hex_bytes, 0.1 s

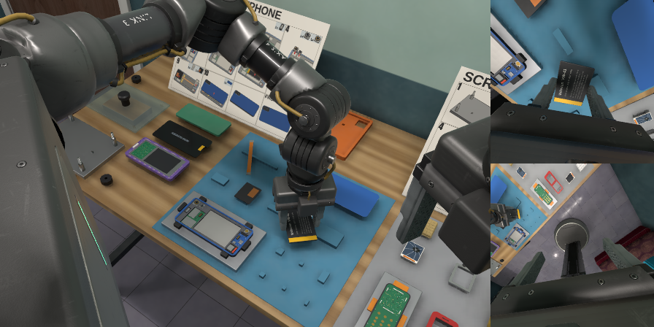R 160 305 159, 0 100 0, 43 0 -90, 110. L 103 737 533, 0 100 0, 99 0 12, 57. Base. Camera 787, -1 73 69, 100 1 0

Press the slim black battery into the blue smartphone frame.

8008008008008008000007F475E7F980A801A2280F800800800
